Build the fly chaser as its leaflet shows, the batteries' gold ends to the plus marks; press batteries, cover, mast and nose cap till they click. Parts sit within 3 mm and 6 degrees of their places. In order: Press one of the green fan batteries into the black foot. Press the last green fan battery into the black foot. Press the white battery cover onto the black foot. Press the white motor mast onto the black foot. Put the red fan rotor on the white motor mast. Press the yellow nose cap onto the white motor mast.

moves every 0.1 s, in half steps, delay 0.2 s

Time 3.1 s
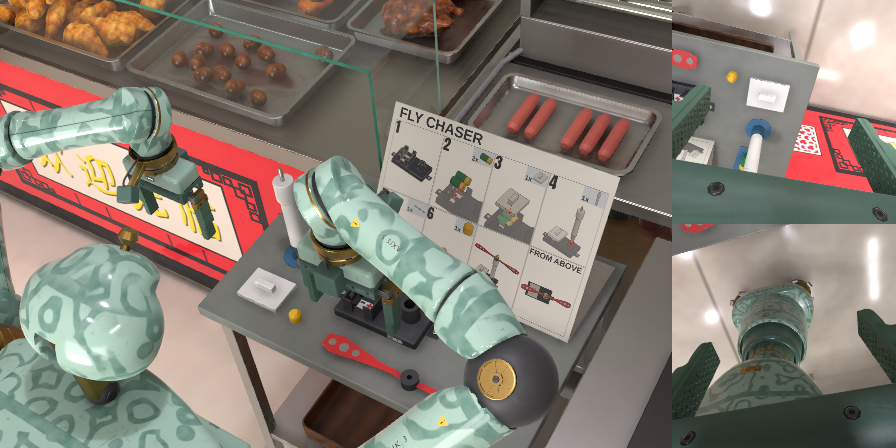C546 R479729429500600500583500444110e522687373 L410738491500600500417500556110e340700492

hold
B501500500
B503501500
R500500500 L500500500 B506501500
B509501500
B512502500
B514503500
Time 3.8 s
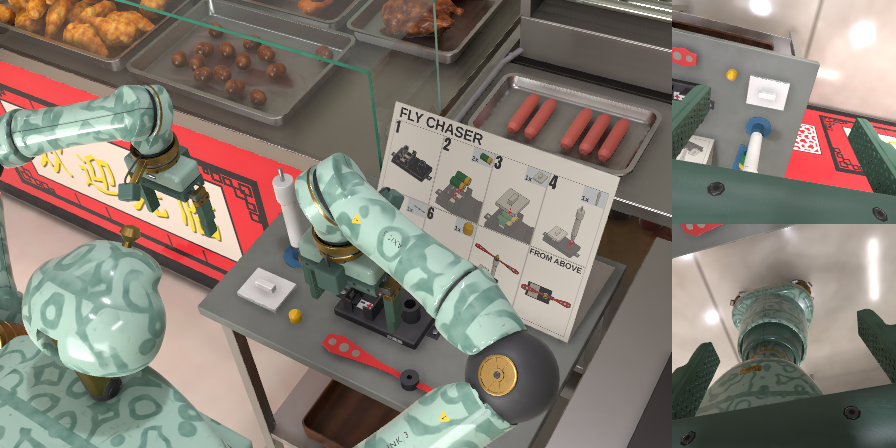C546 R480729432500600500583500444110e523687375 L411738493500600500417500556110e341700495

B516503500
B519503500
B521503500
B523504499
B524504499
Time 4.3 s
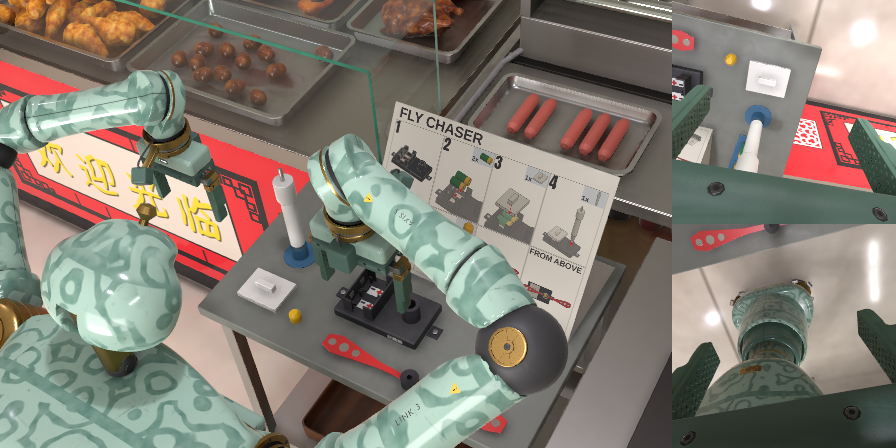C546 R484729441500600500583500444110e527687384 L415738502500600500417500556110e345700504

B525504500
B525504500
B525505500
B526505500
B525504500
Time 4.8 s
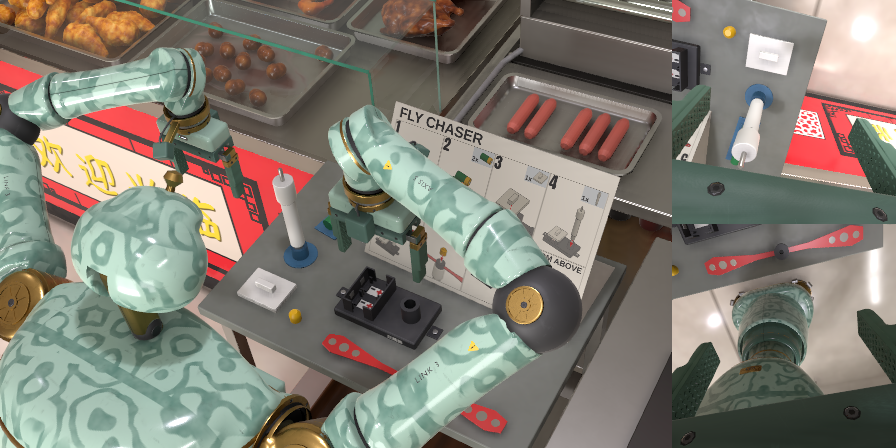C546 R490729453500600500583500444110e532687397 L421738515500600500417500556110e350700517

B524504500
B523504500
B521503500
B519503500
B517503499
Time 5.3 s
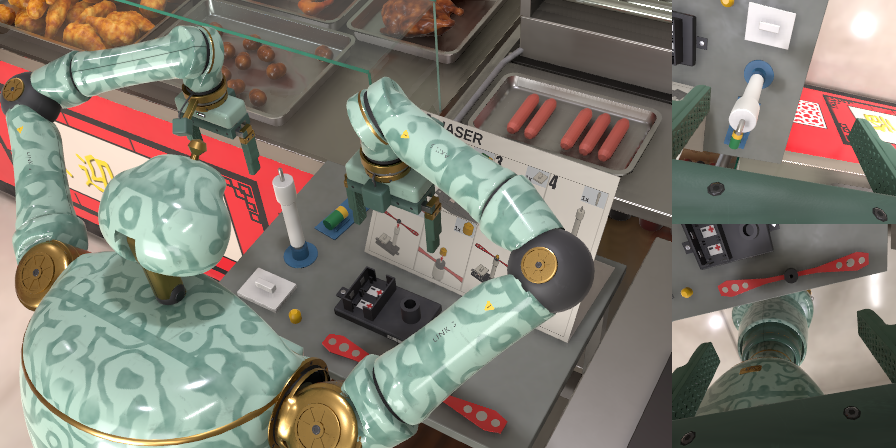C546 R495729466500600500583500444110e538687409 L427738527500600500417500556110e356700529

L499498498 B514502499
B512502500
B510502500
B506501500
B503501500
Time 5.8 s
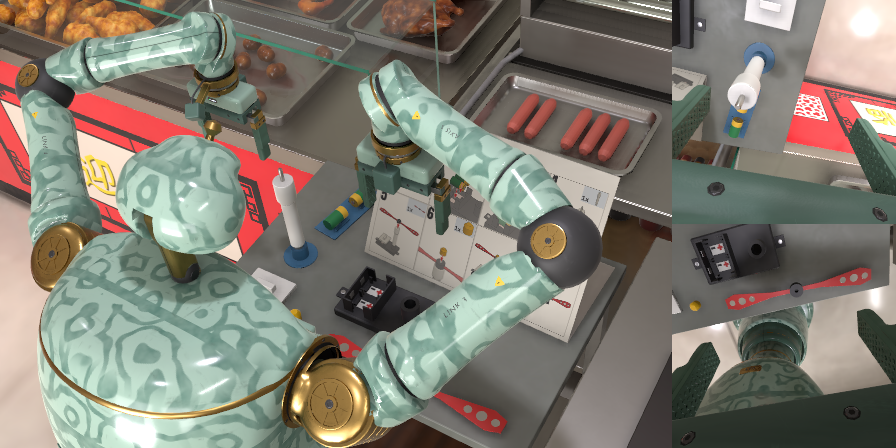C546 R499729472500600500583500444110e541687416 L430738534500600500417500556110e359700536

hold
hold
hold
hold
R516510484500508500460 L511508509500514500460
R533522470500518500460 L525520522499532498460
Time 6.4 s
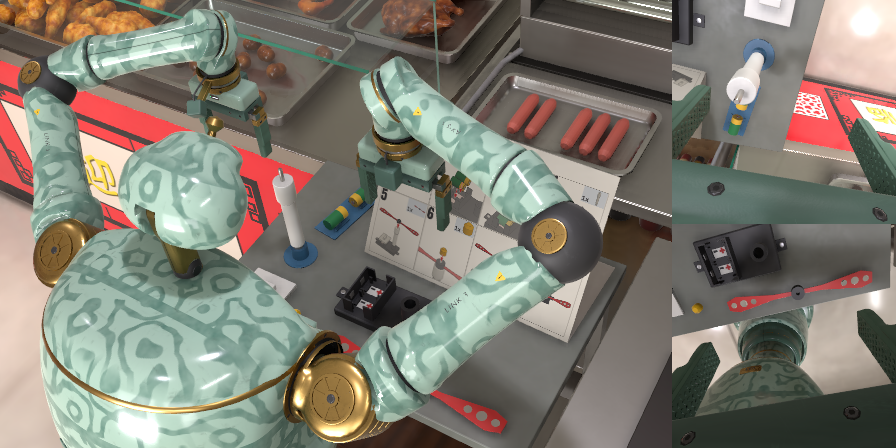C546 R499729473500600500583500444110e541687417 L430738535500600500417500556110e360700537

R552536456500532500468 L537530528499550498460
R565544447500546500500 L544534535500562497468
R569546442500556500500 L543534533500570497500
R566546441500560500500 L539534531499574496500
R565544442499562498500 L535534529501574494500e536558514
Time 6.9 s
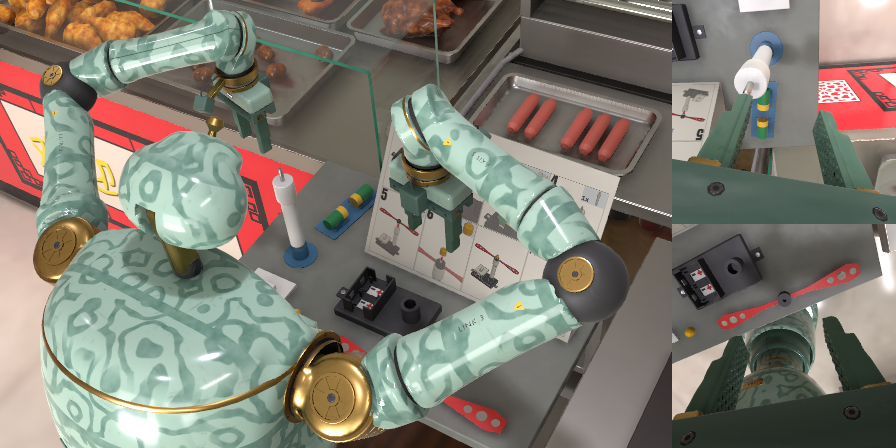C546 R512738463500600500562500422060e549697400 L439745542501600499448502585041e369710541

R564542445499562498500 L531534527502574496500e534560510
R564544445499562498500 L529536524502572496500
R566544441499560498500 L527536520501572494500
R565544442500554500500 L524536517501574494500
R560542446500546500500 L523538516503574493500
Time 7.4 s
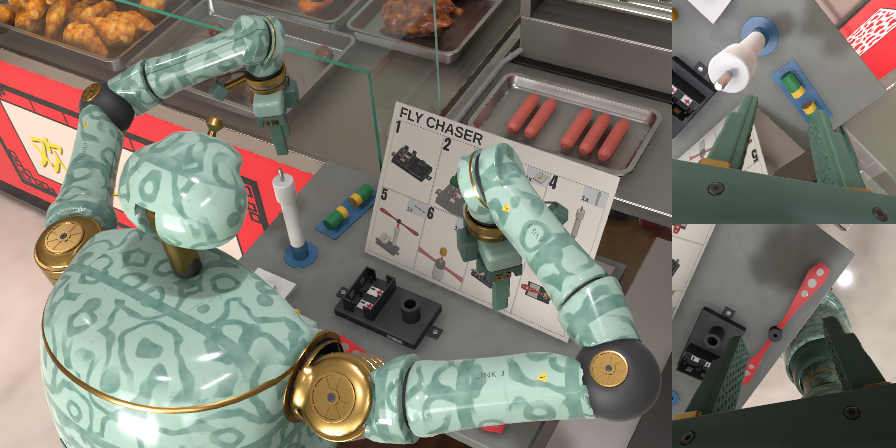C546 R530750448500600500508500400060e551712378 L448755550503600497517503599041e379725544

R551532457499532498500 L522540514504574495500
R535522470499520498500 L521540512504574495500
R518512485 L518542512503574493500e520546493
R505504494499502498500 L517542510504574492500e514540492
L516544509504574492500
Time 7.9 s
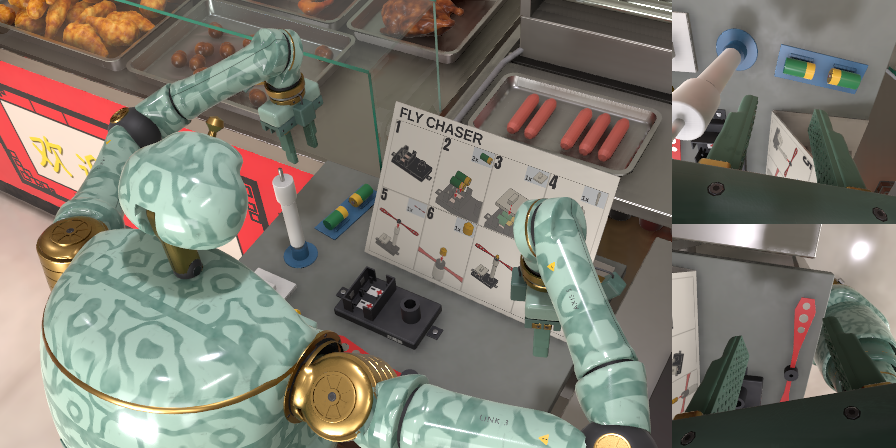C546 R543760436499600501475501403060e548722366 L455767554505600495578500563041e385739543

L513548505505574494500
L514552502505574494500e512548486
L512552504504574492500e513550484
L510556500504572492500
L508562497504572492500e508554477
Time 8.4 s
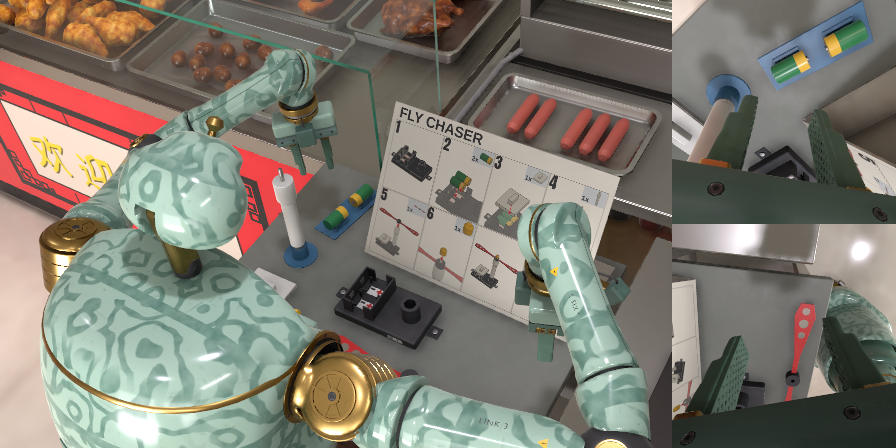C546 R544760436500600500475500403060e548722366 L459780556507600493600493496041e390753539

L507564495507568493500e503552476
L505564494507558493500
L504558495504540495500
L504544495500522497500
L502524496
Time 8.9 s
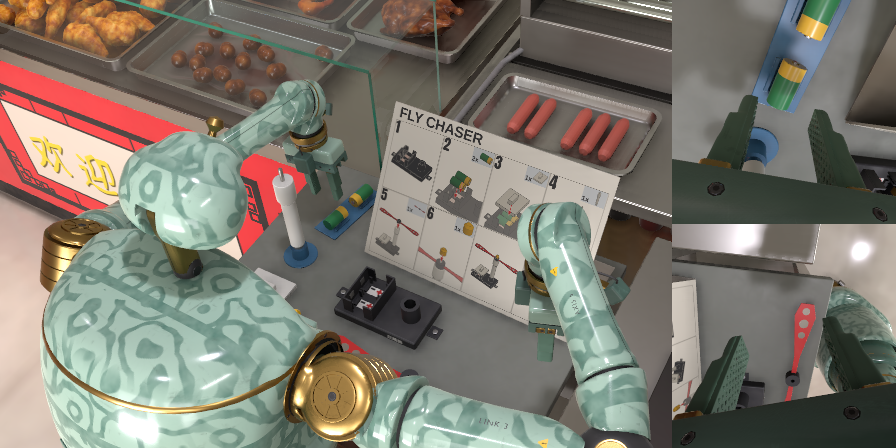C546 R544760436500600500475500403060e548722366 L461798555509599492578488438041e392767532

L500506497502502499500
hold
hold
hold
hold
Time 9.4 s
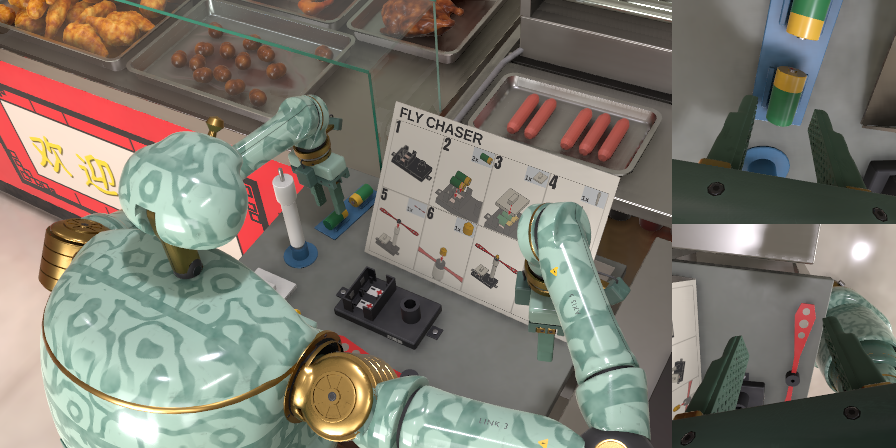C546 R544760436500600500475500403060e548722366 L462803554509599492573488433041e392770530

hold
L500496500
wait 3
L500518497
L502536496
L505540497500502500500
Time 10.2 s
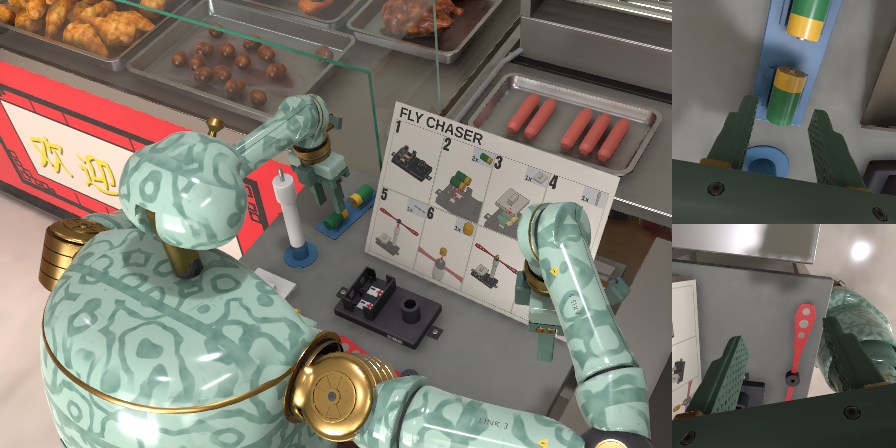C546 R544760436500600500475500403060e548722366 L462803554509599492573488433041e393770530

L505536497
L502520496
hold
hold
hold
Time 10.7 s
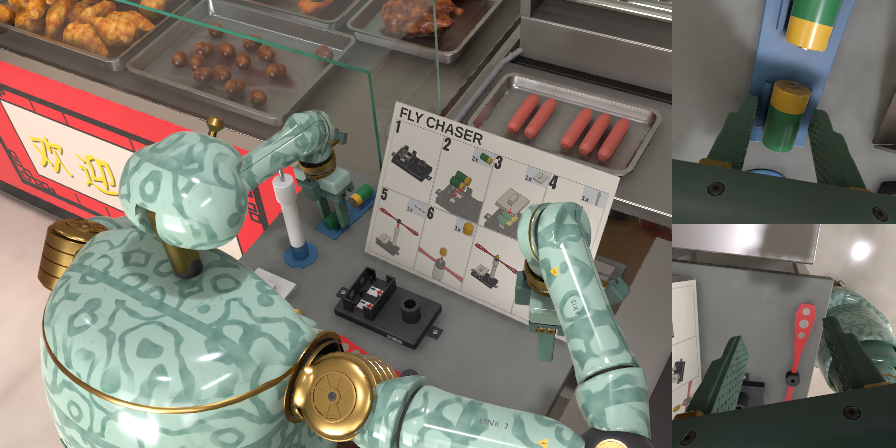C546 R544760436500600500475500403060e548722366 L463811554509599491573488433041e393774527

L500500500500500500460
L498500501500500500460
L500498500500500500470
hold
L499496498
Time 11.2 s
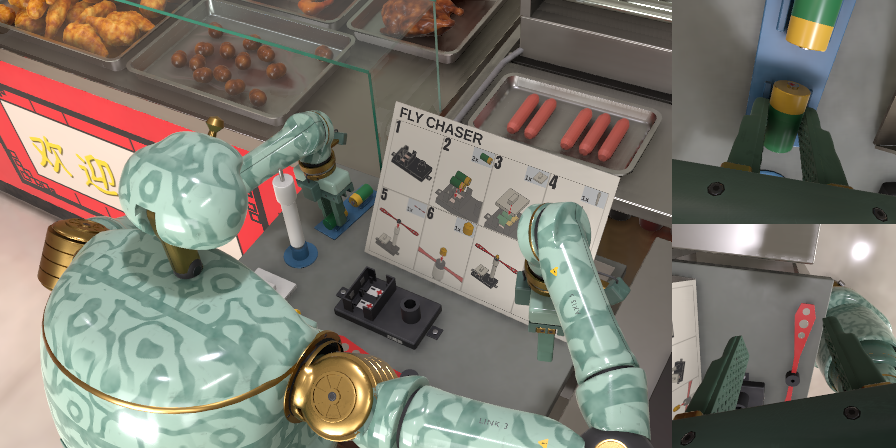C546 R544760436500600500475500403060e548722366 L463811554509599491573488433024e394774527

L499484498
L500466500
L500448500e503478515
L499432498e502466520
L499412498
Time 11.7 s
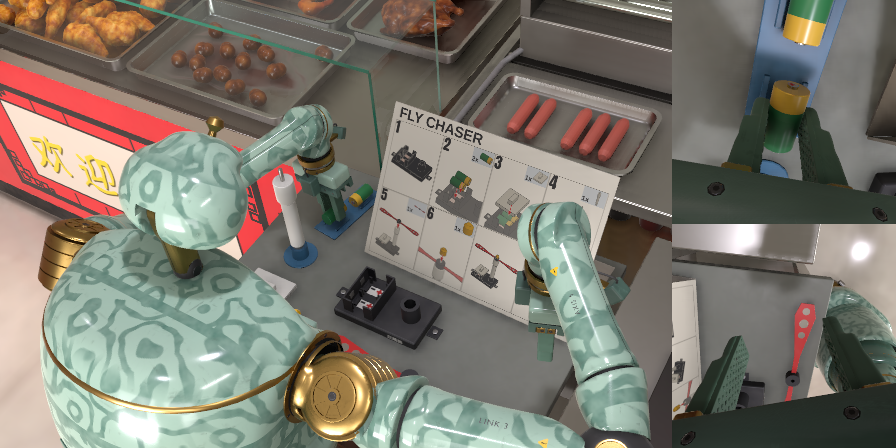C546 R544760436500600500475500403060e548722366 L463805554509599492573488433024e394771529

L502396499
L502392499e497408544
L500390497498502501500
L499388488500506500500
L499394474500510500500e493400522
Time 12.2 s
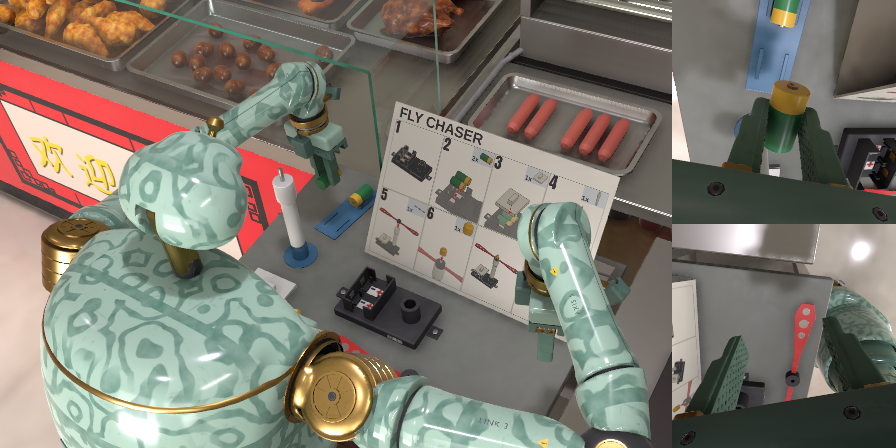C546 R544760436500600500475500403060e549722366 L463777553509599492573488432024e393750539

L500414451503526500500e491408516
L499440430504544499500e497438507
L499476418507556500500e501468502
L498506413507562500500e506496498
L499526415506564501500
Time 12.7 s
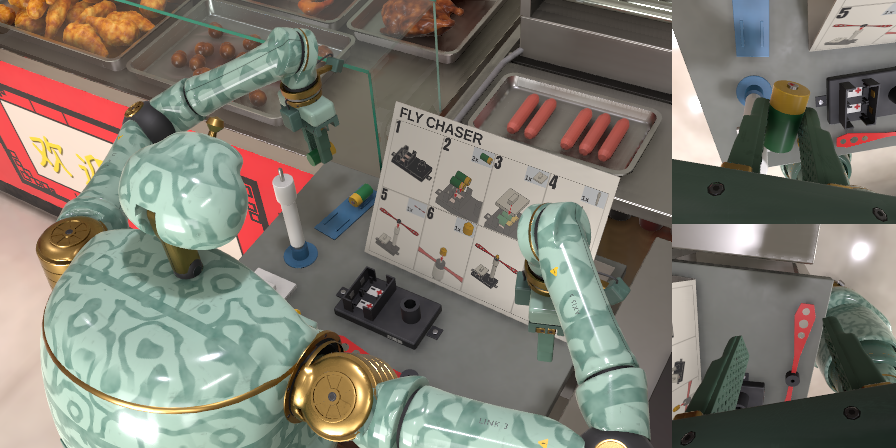C546 R544760436500600500475500403060e548722366 L463758539507600495549492413024e392731543

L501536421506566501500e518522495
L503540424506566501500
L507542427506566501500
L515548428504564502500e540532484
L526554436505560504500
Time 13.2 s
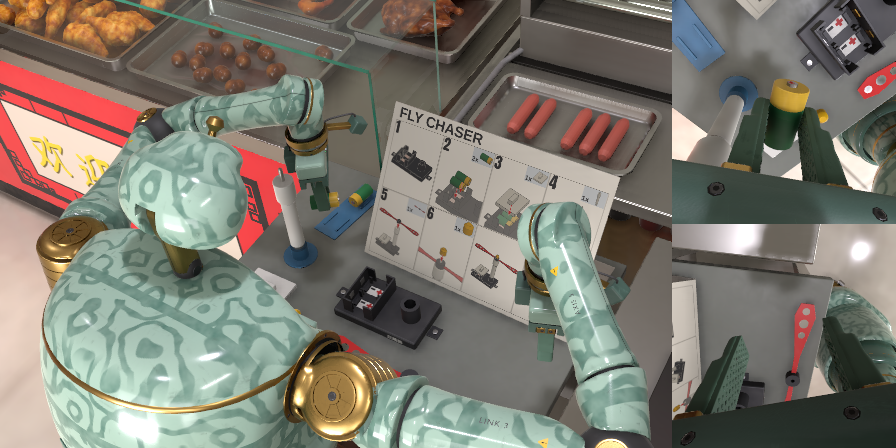C546 R544760436500600500475500403060e548722366 L464768517503600498487498401000e397739541

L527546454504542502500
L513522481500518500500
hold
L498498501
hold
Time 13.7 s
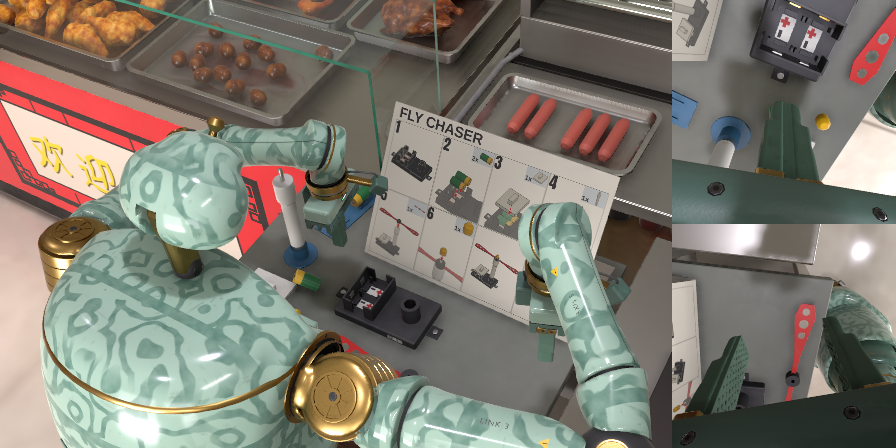C546 R544760436500600500475500403060e548722366 L469777508500600500457500410000e405745537

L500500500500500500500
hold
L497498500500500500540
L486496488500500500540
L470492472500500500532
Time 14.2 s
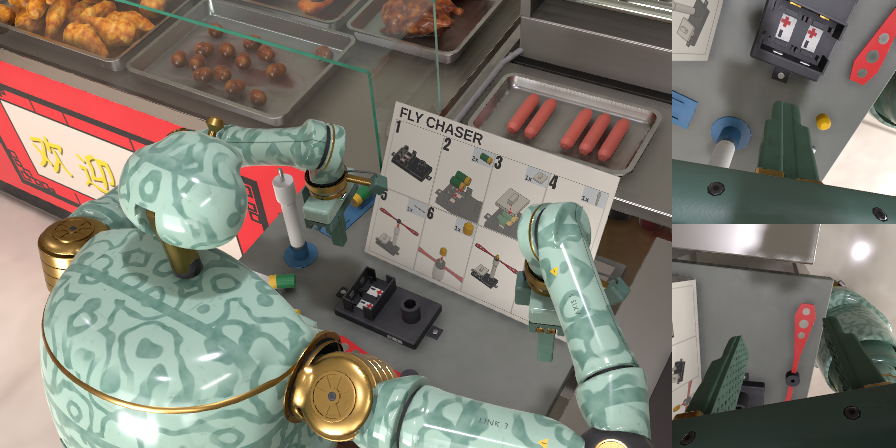C546 R544760436500600500475500403060e548722366 L469777508500600499457500410009e405745537

L444500469500496500500
L417518475500492500500
L410542500500478500500
L419560530500462503500
L429568545500456503500e401550498
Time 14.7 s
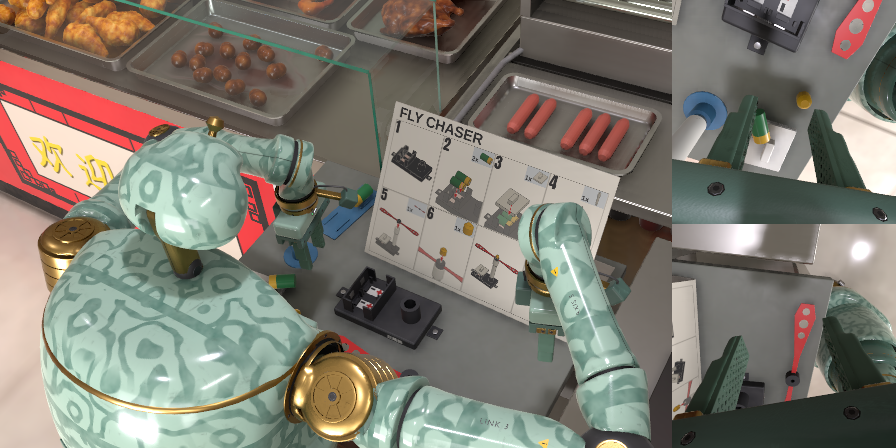C546 R544760436500600500475500403060e548722366 L452781503501600500465501406041e392746540

L438568548500458503500
L455562537501470502500
L475550520500486500500
L490532507500496500500
L497512502
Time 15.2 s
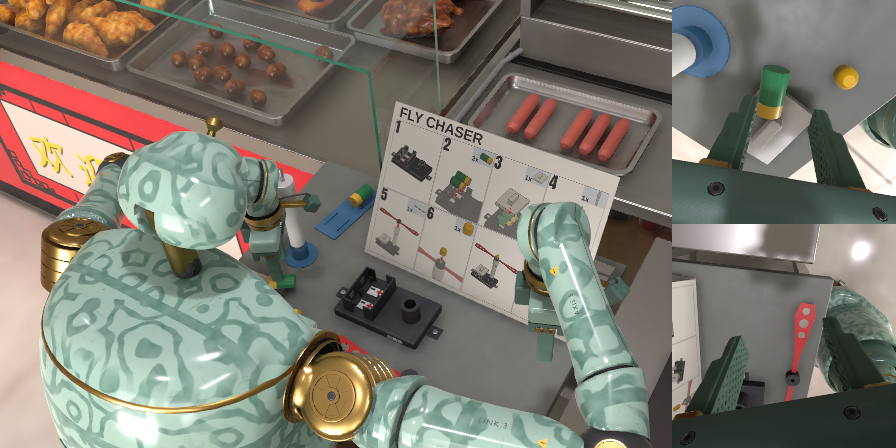C546 R544760436500600500475500403060e548722366 L438799513500600499495499400041e371759537

hold
hold
L499516506500498500500
L498534511
L499542508500498500500
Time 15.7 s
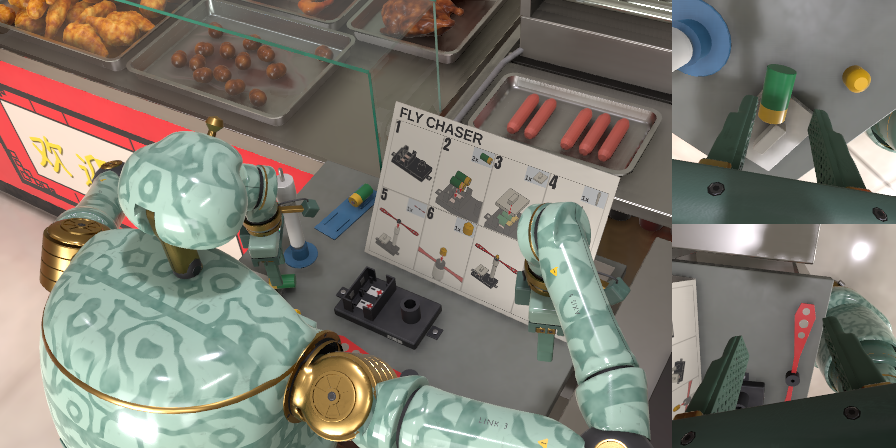C546 R544760436500600500475500403060e548722366 L437802514500600500496500400041e369761536

L500538503502498499500
L500522500502498499500
hold
hold
L499500498500500500460
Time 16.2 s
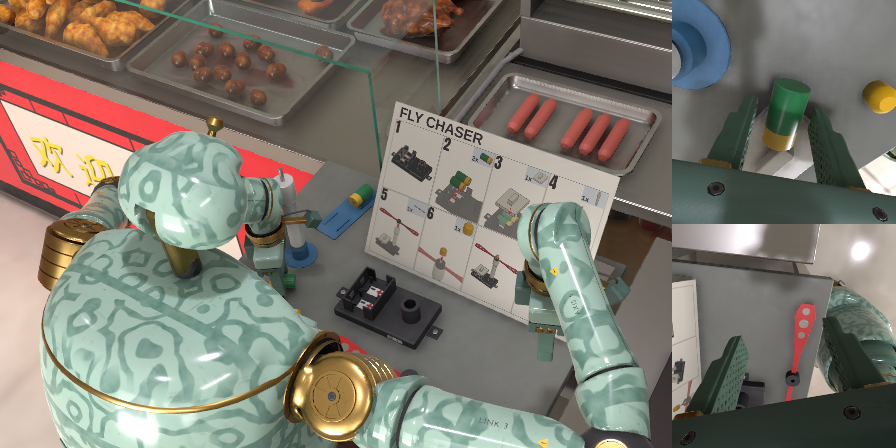C546 R544760436500600500475500403060e548722366 L437810515500600500498500400041e367766533

L499500498500500500460
L500500500500500500460
L500498500
L500496500
L499482498
L501466494500498500500
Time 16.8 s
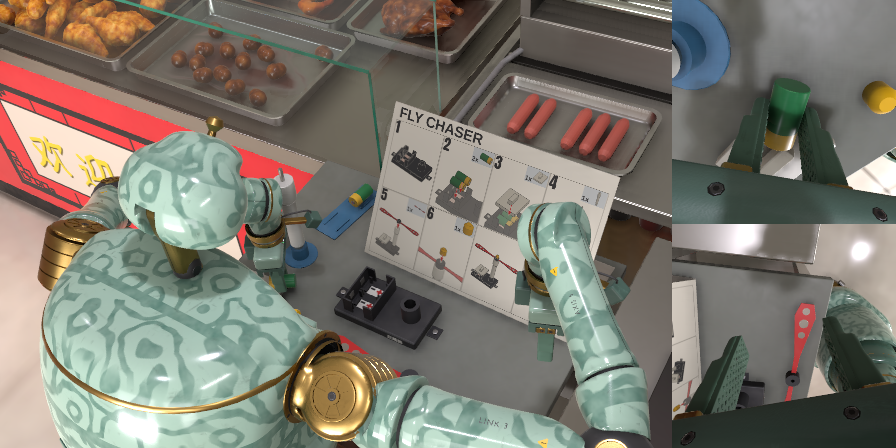C546 R544760436500600500475500403060e548722366 L437810515500600500498500400024e367766533

L509450479500484500500
L520436462498468501500
L524434451498452501500
L525438446498440501500
L527442444498434501500e569436515
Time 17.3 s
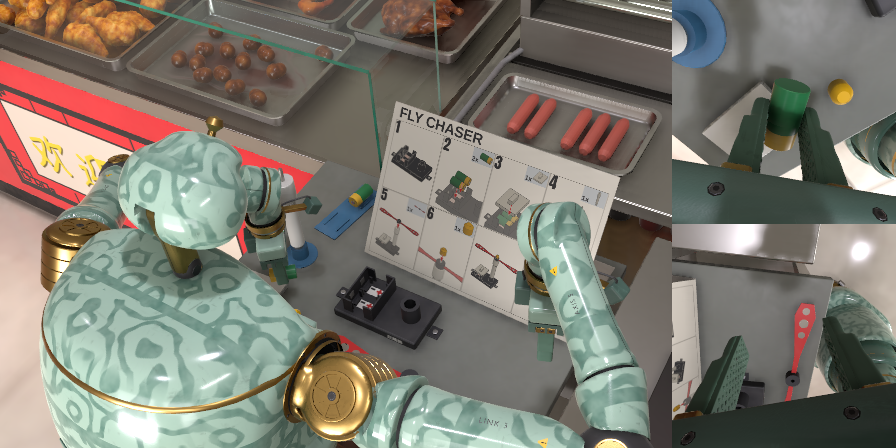C546 R544760436500600500475500403060e548722366 L441796508500600501521501402024e377754539

L526446447497432500500
L526450450497430500500
L527454452497430500500
L531458454498430501500
L536462460497430502500
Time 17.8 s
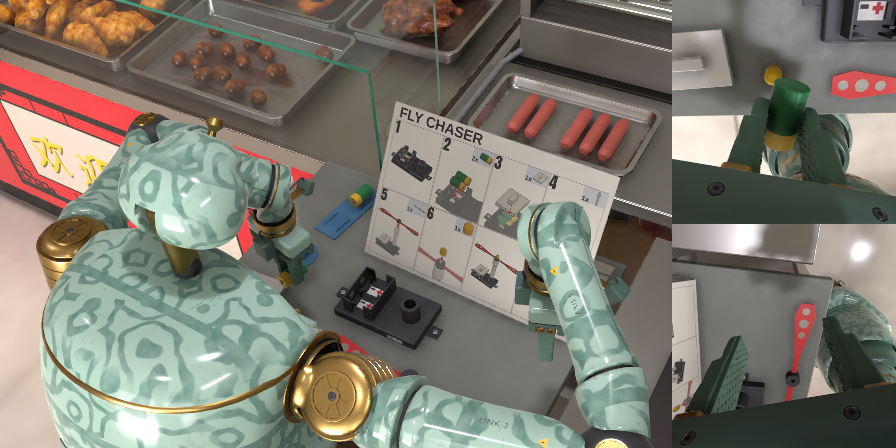C546 R544760436500600500475500403060e548722366 L449781494500600501577500436024e395735542

L545468471497430500500
L553476482497430500500e547460479
L557494501498428501500e537478484
L555512520500428500500
L552526532500430500500
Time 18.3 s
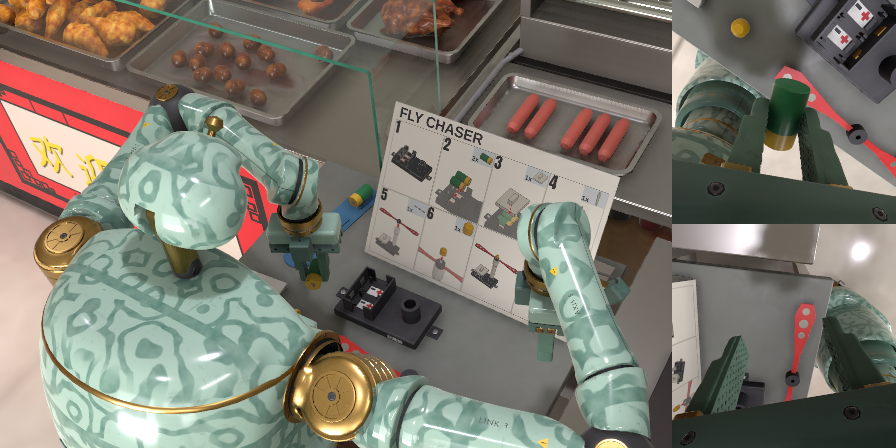C546 R544760436500600500475500403060e549722366 L462775488499600500600501501024e409721537

L548532540499432498500
L545540544499432498500
L544546545500434500500
L541554542500438500500
L537560535502446499500
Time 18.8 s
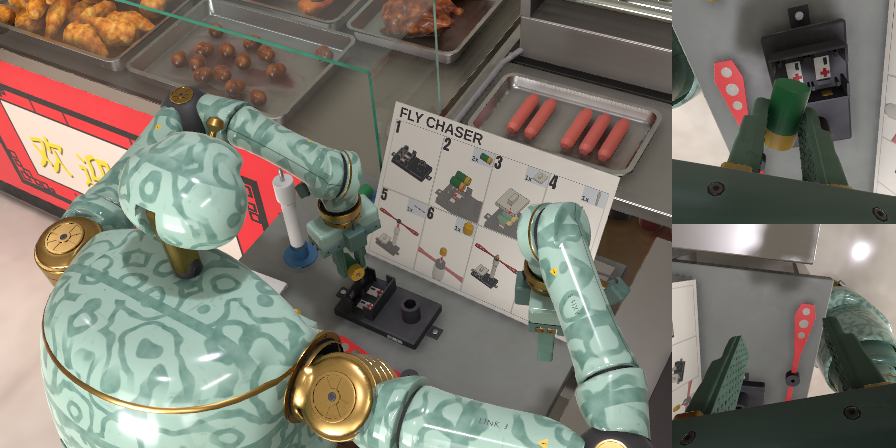C546 R544760436500600500475500403060e548722366 L476784499499600499578501563024e413723535

L522556524502462499500
L508546511502478499500
L501528502
hold
hold
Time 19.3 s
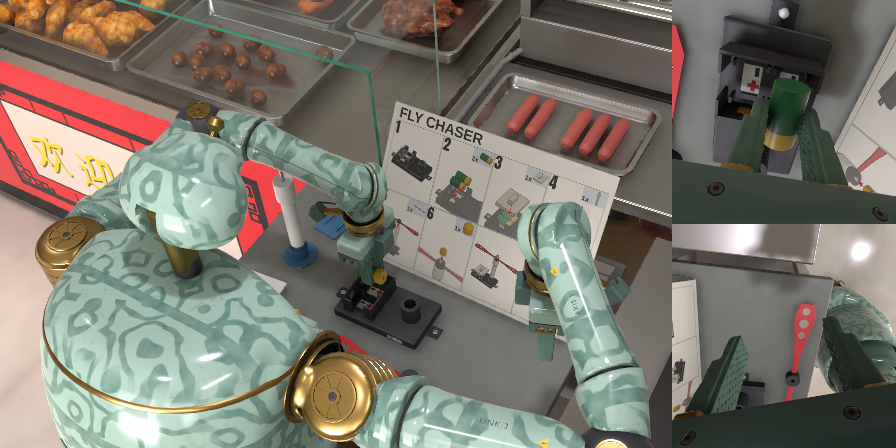C546 R544760436500600500475500403060e548722366 L481797505500600500555500584024e416730534

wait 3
L498500501
L498504504500502500500
L499508506
L500508503500502500500
L500508500
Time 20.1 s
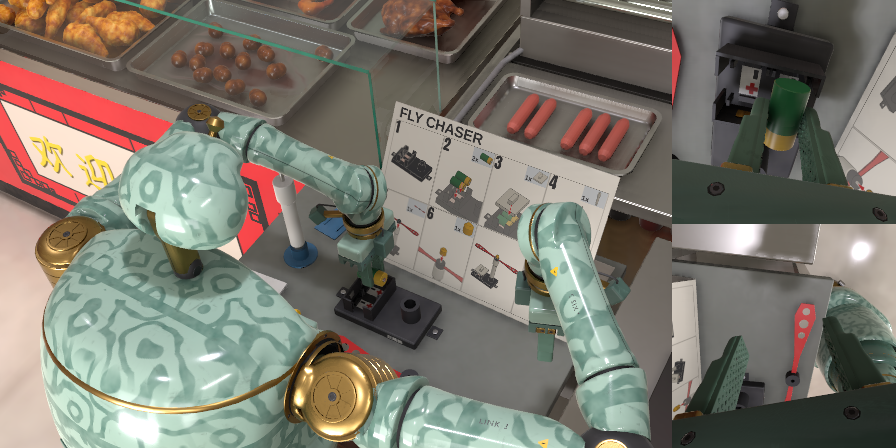C546 R544760436500600500475500403060e548722366 L481798505500600500556500583024e416731534

L499510498
L499510498
L499510498
L499510498
L500510500
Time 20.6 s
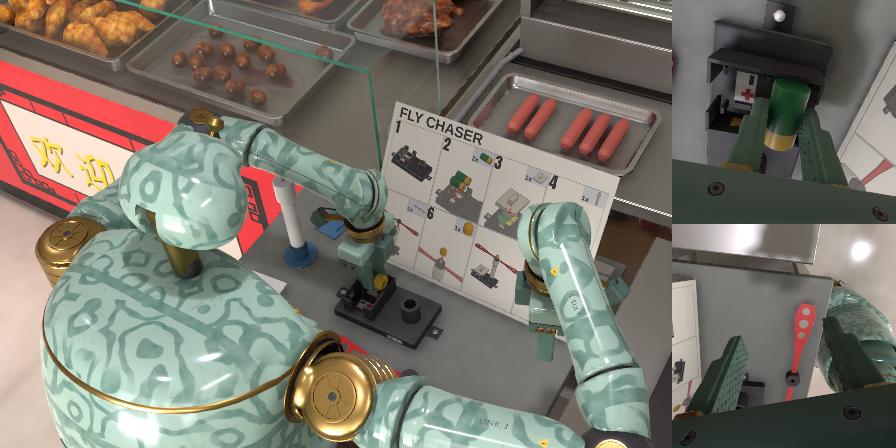C546 R544760436500600500475500403060e548722366 L481801505500600500556500583024e416733534

L500508500
L499508498
L499510498
L497512500
L498514501
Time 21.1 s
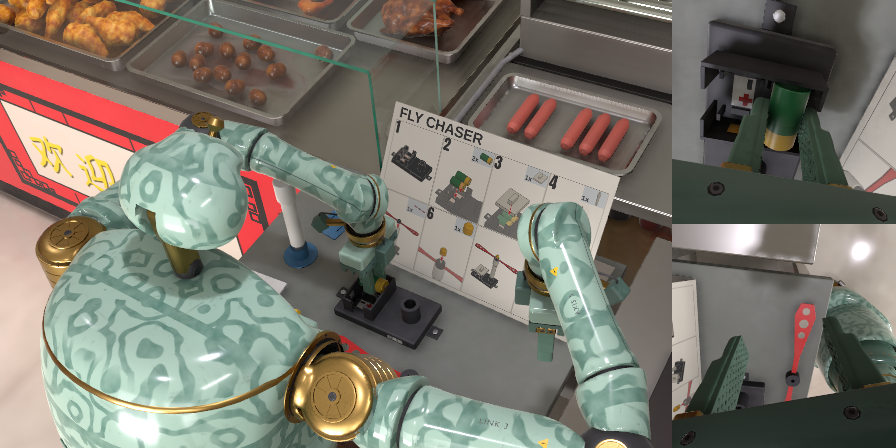C546 R544760436500600500475500403060e548722366 L481804505500600500556500583024e416735533

L498514501
L498512501
L497512500
hold
hold
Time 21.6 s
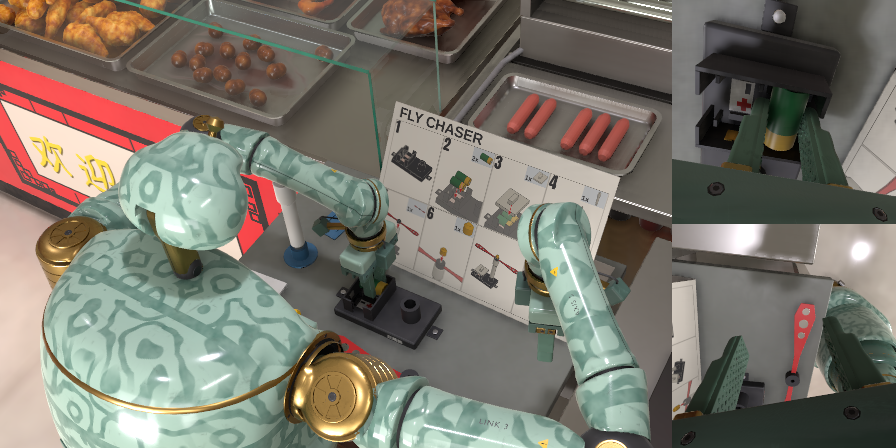C546 R544760436500600500475500403060e548722366 L481806505500600501556500583024e416736533

hold
L498506501
L498502501
L498498501
L498494501
hold
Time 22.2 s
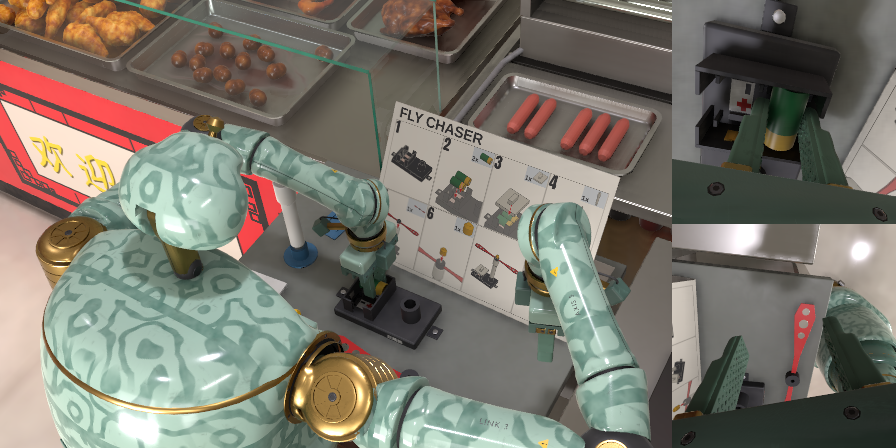C546 R544760436500600500475500403060e549722366 L481806505500600501556500583024e416736533

hold
L499498498
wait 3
L497498500500500500515
hold
hold
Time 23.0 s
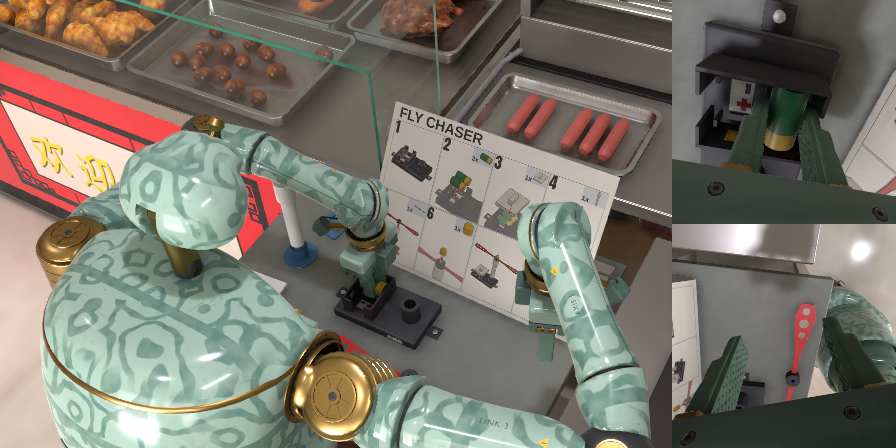C546 R544760436500600500475500403060e549722366 L481806505500600501556500583024e416736533

L500500500
L500494500
L500476500
L498458501500498500500
L500442503498492501500
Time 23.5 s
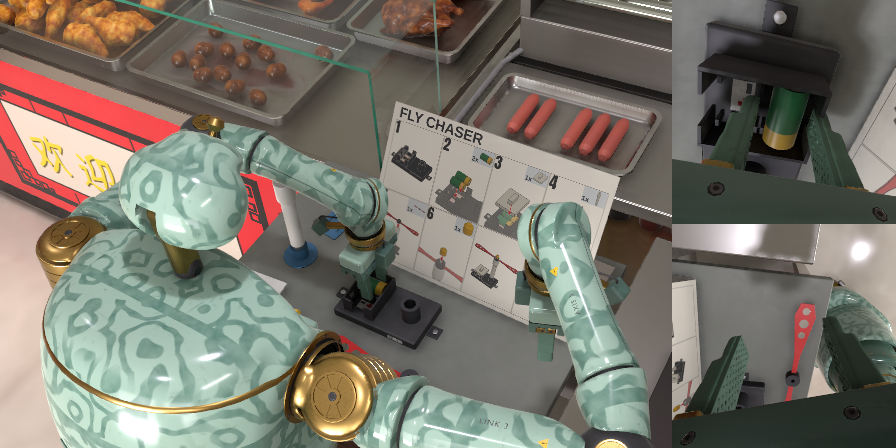C546 R544760436500600500475500403060e548722366 L481804505500600500556500583039e416734534

L498428514497482500500
L494416533496470498500
L490418559495460496500
L486438581495452496500
L485462596493448497500
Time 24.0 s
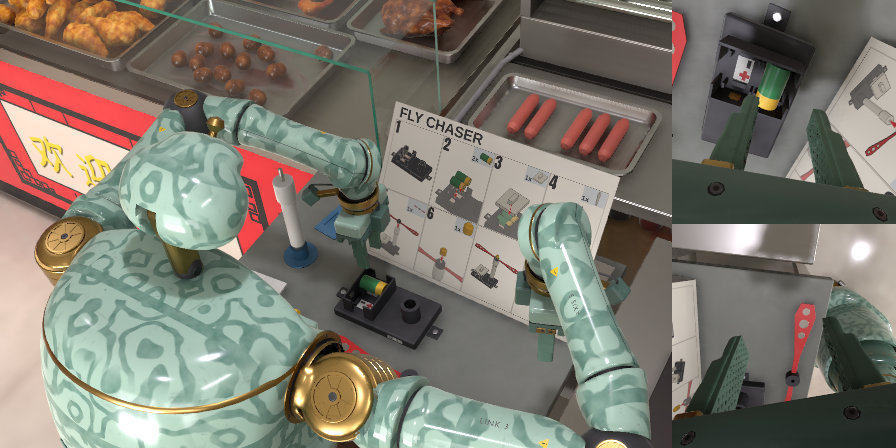C546 R544760436500600500475500403060e548722366 L480784513503600498537501593039e410721536

L484482602490444497500
L484496602490444497500
L482504600489442498500
L484508599490442500500
L485512601490444500500
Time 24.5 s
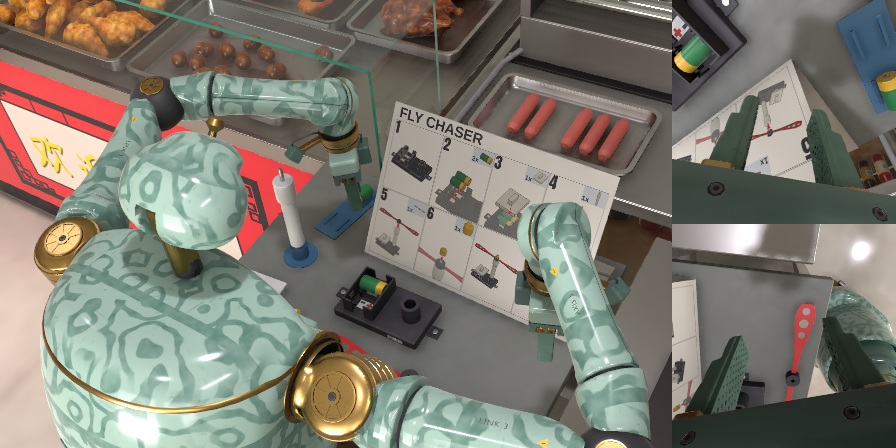C546 R544760436500600500475500403060e548722366 L475779540509599492484510598039e398719541

L485522601488446501500
L486538598488448501500
L492556586490452500500
L501574558493460500500
L506582530494470502500
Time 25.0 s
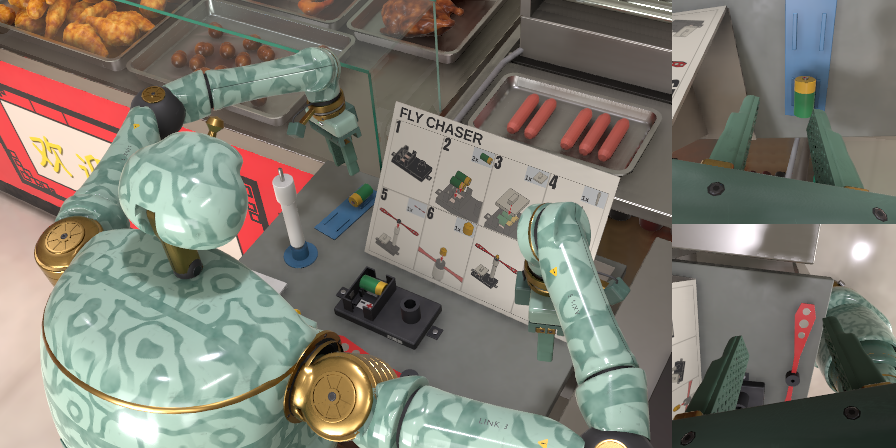C546 R544760436500600500475500403060e548722366 L471787567515598486438520576039e399727541

L509568509497484500500
L508546497500494500500
L505522494
L502504496502500499500
hold
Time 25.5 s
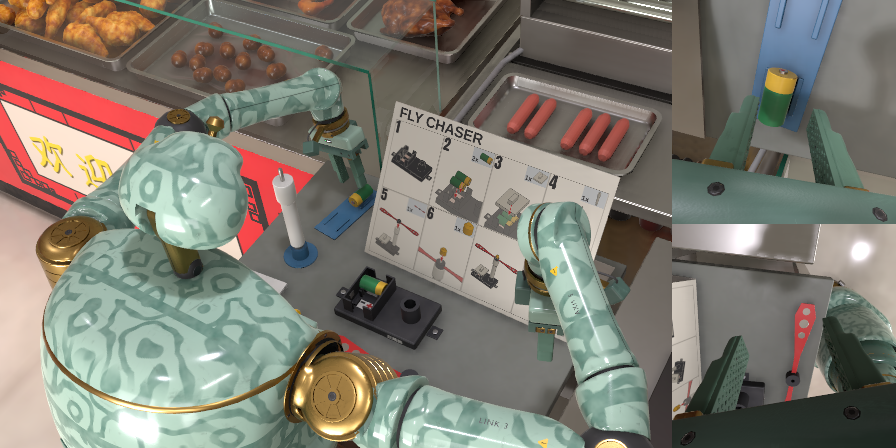C546 R544760436500600500475500403060e548722366 L473802571516597485427523564039e405736539

hold
L507516495500500500503
L514530492500502500500
L514534492500504500500
L508532494
